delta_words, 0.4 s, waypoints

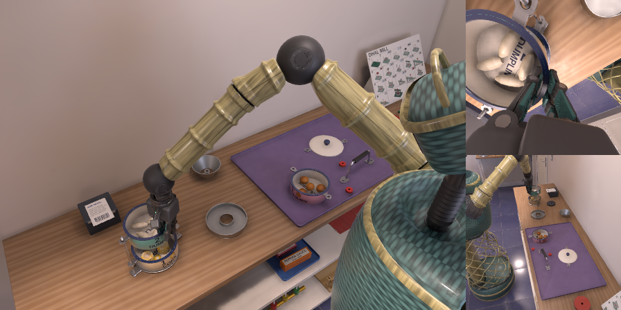R -232 920 726, -5 100 3, 90 6 -43, 11. Base. Camera 1087, -2 65 76, 100 3 0

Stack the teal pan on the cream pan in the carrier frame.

R right 1 down 43 tipaway 0 close 11 B500500500
